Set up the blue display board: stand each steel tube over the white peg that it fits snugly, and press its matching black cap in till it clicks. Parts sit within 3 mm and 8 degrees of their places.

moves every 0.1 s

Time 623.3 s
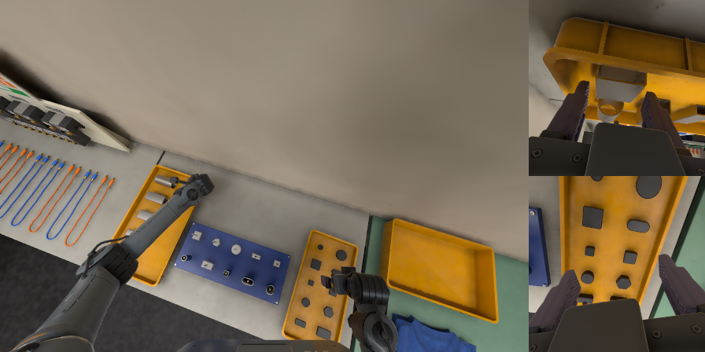C569 R560694232500600500600500500094e560621143 L408725323442579519468499405063e405635244 E500569

L500505500
L500502500
hold
L500500500500500500460
L500500500500500500460
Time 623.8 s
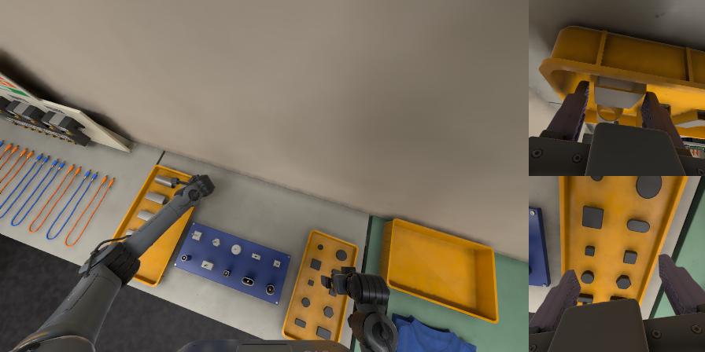C569 R560694232500600500600500500094e560621143 L408726323442579520468500405063e405635244 E500569

L500500500500500500460
hold
L500499500500500500460
L500499500500500500490
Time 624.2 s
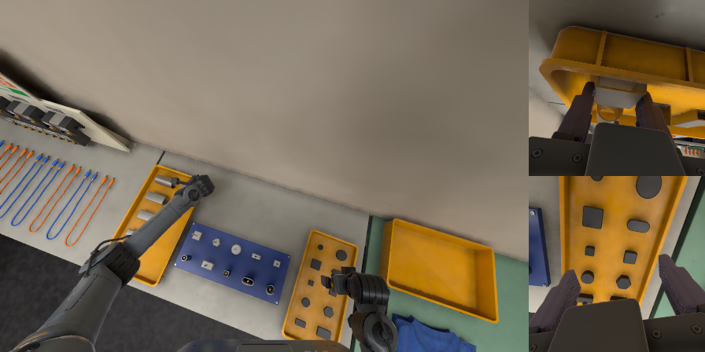C569 R560694232500600500600500500094e560621143 L408726323442579520468500405049e405635244 E500569

L500500500500500500490
L500500501500500500490
hold
hold
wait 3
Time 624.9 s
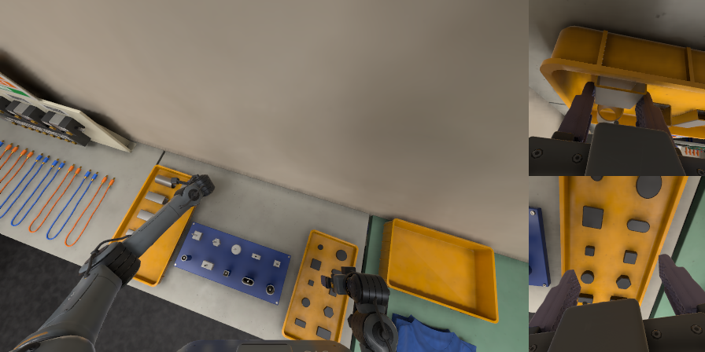C569 R560694232500600500600500500094e560621143 L408726324442579520468500405049e406635244 E500569

L500493500
L500485500502499500500
L500474500506496497500
L501464499511494494500
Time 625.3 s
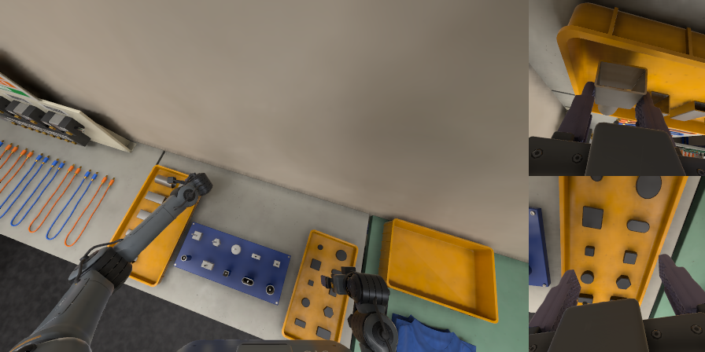C569 R560694232500600500600500500094e560621143 L409718324444580523472507404049e401634241 E500569

L501458498513493492500
L502456495514492491500
L504457492514492491500
L506461489514493490500
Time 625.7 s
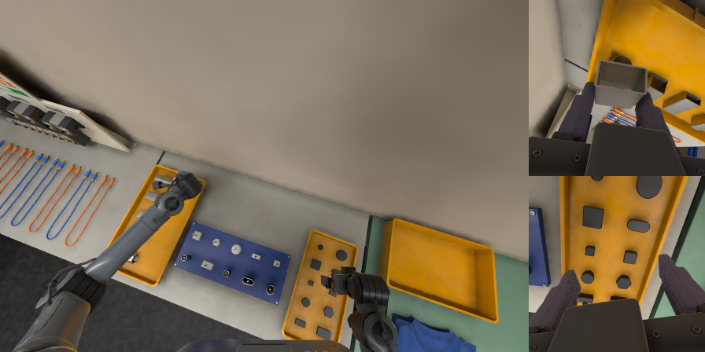C569 R560694232500600500600500500094e560621143 L410698321452581534485531406049e390633230 E500569

L507472485513493489500
L507483482513493489500
L508492478513494488500e484493472
L510498475512495487500
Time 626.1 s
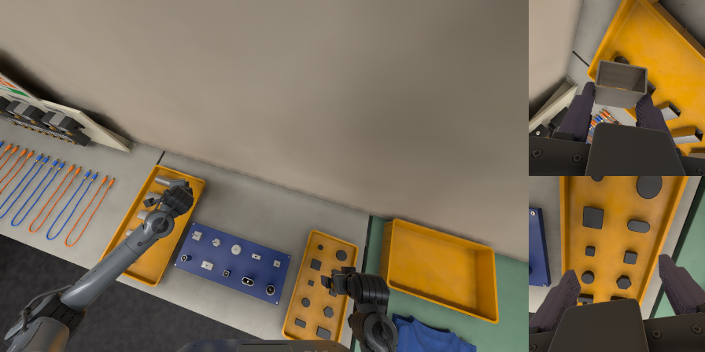C569 R560694232500600500600500500094e560621143 L414692312463581546502550413049e383630217 E500569

L511501471512494487500
L512500468512494487500
L512499465511495486500
L514500461509495485500
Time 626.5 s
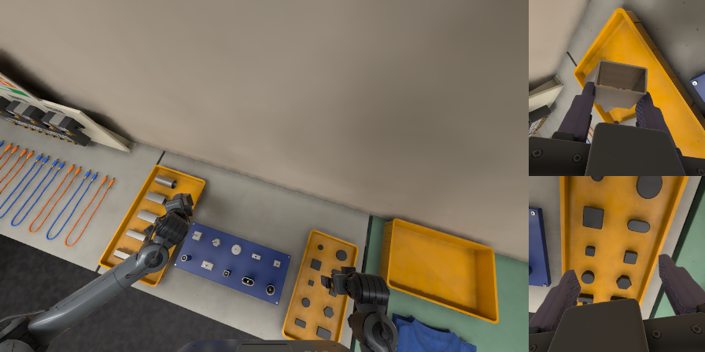C569 R560694232500600500600500500094e560621143 L419692297476579557521562424049e374622207 E500569

L516500456509495485500
L516500454509495485500e492487474
L516500453508495484500e495488471
L516500454507495484500e495488473
